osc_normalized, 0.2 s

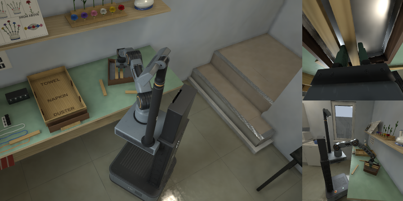R 501 -378 59, 0 0 -100, -82 -58 0, 30. Base. Camera -334 919 1534, 24 -59 -77, -87 -48 11

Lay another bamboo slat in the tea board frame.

[0.000, 0.000, 0.049, 0.000, 0.000, 0.000, 0.36, 0.000, 0.000, 0.000]
